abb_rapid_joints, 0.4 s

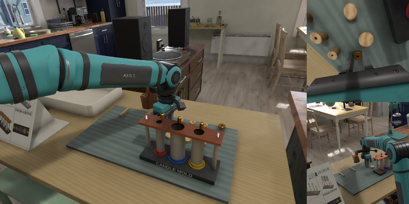R joints 25 15 93 0 72 -91, 729 -310 29, 0 0 -100, -91 41 0, 26. Camera 120 -495 489, 82 32 -48, 34 -94 -5
MoveAbsJ [24.9,14.9,93.1,0.0,71.6,-90.9], vmax, fine, tool0;
g_MoveTo 25.5;

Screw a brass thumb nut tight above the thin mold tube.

MoveAbsJ [24.9,14.2,91.2,0.0,74.3,-95.9], vmax, fine, tool0;
g_MoveTo 16.5;
